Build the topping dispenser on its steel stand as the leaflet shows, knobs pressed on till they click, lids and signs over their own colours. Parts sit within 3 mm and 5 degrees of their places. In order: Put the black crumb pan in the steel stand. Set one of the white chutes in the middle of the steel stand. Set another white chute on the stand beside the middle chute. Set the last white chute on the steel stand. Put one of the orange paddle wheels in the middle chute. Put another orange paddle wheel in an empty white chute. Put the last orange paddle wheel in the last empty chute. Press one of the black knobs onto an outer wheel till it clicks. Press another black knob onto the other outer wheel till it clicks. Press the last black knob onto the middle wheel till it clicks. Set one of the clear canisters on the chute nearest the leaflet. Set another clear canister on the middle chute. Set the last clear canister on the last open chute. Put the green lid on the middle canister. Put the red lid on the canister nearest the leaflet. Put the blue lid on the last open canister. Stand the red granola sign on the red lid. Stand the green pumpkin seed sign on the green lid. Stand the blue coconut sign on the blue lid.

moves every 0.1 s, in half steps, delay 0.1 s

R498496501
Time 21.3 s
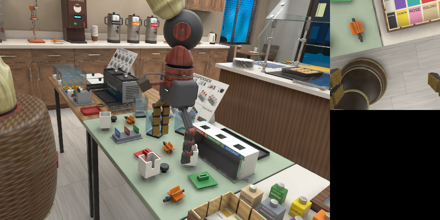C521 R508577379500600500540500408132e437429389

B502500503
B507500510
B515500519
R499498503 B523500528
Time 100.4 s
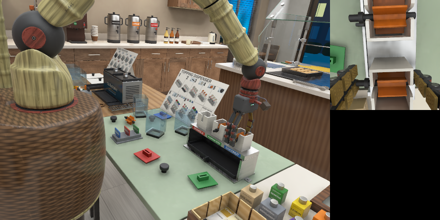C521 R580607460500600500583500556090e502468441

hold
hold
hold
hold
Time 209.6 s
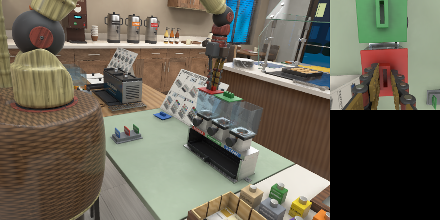C521 R555566502499600499417499445017e477442457

hold
R497500499500500500510
R497500499500500500507
hold
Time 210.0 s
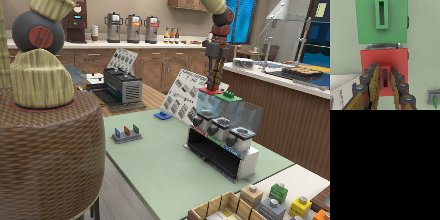C521 R555566501500600500417500445017e476441456

hold
hold
hold
hold
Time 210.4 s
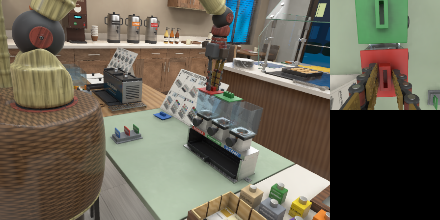C521 R555567502500600500417500445024e477442457

R496478498
R496454501
R486448519
R470470545
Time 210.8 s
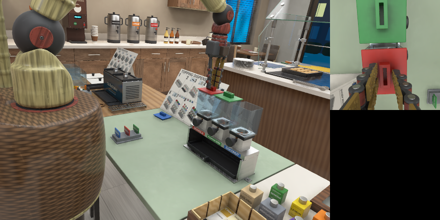C521 R555563502500600500417500445024e475440456

R456506574498498501500
R446538595498496501500
R442560606500494500500
R440566604
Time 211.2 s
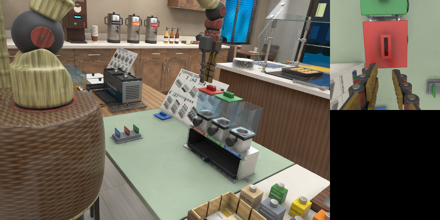C521 R549561512499600499417499444024e472441462

R441562601503496501500
R440562600503494501500
R440564600
R441566601502496499500
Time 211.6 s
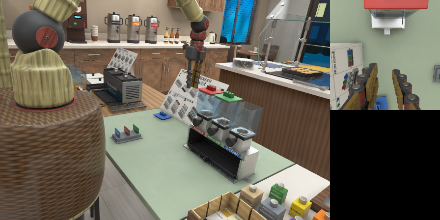C521 R536577537499600499419499441024e471449476

R442566603502496499500
R442566603503494501500
R443566600
R443564600504496499500
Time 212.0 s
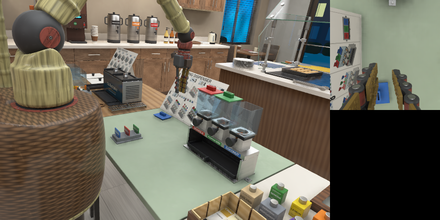C521 R524591558499600498421499438024e469462490

R444566599503496498500
R445572596502496499500
R451584584503496501500
R459592572
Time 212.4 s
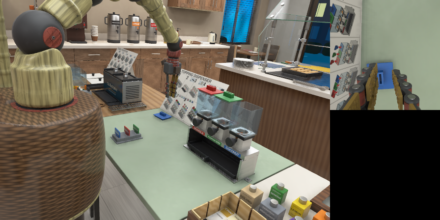C521 R513605579500600498423499436024e465478504

R472586548504498499500
R486568526
R496544508
R499524498
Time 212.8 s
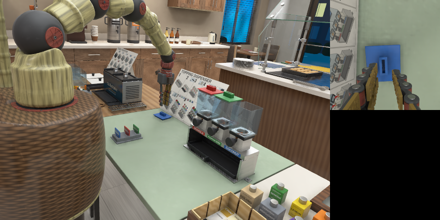C521 R506623591500600499424499435024e463495513

R501508497
hold
R501498497
hold
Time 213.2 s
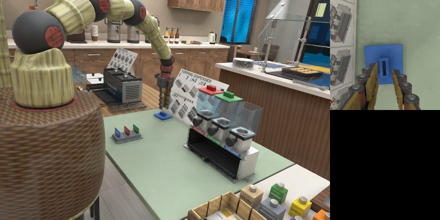C521 R506627591500600500424500435024e463498513

hold
hold
hold
R500494493
hold
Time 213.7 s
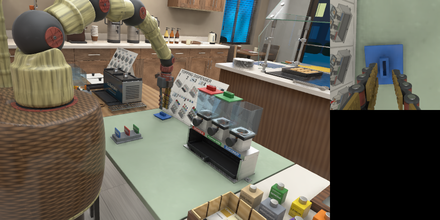C521 R506627591500600500424500435024e463498513

R501494494
hold
hold
R501520497500500500512
R501542497
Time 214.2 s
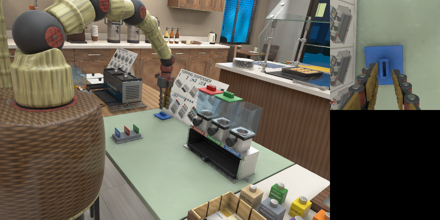C521 R506627590500600500424500435024e463497513

R499554496
R502542499
R501522497
hold
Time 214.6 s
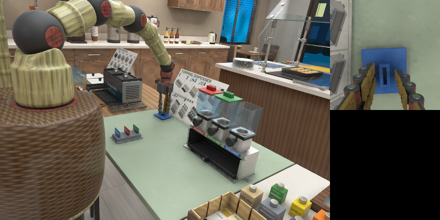C521 R507636591499600500424499435036e464506514

hold
R499496496
hold
hold
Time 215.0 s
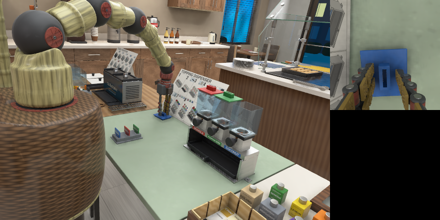C521 R507637590500600500424500435036e464506514

hold
hold
R498496497500500500473
hold
hold
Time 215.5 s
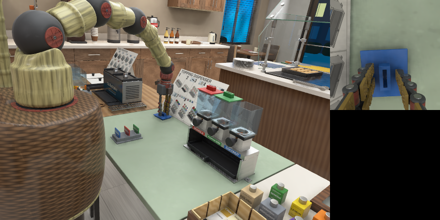C521 R507637591500600500424500435036e464507514

hold
hold
hold
hold
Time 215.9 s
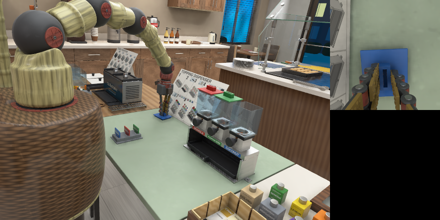C521 R507637591500600500424500435018e464507514

hold
R501490497
R499464496
R501432494
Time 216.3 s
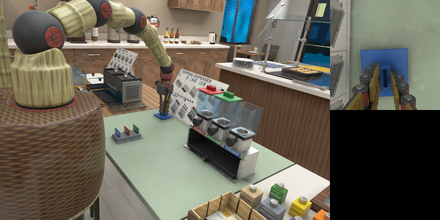C521 R507637591500600500424500435017e464507514

R505394489
R506372481
R512360472
R518362463
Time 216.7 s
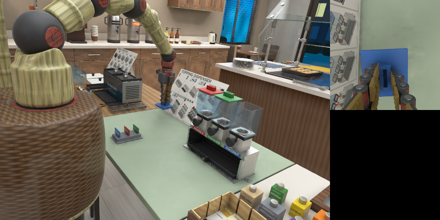C521 R508616589500600501424501435017e463491511

R526368453498502501500
R532374444
R538380432496502501500
R541388421496502501500
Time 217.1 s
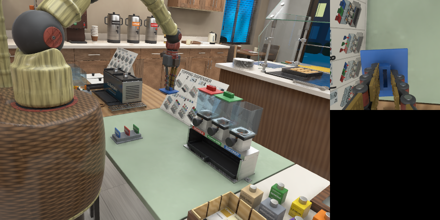C521 R512593581500600501424501435017e463470502

R546398412
R551406404497502502500
R556416398497504502500
R558424394
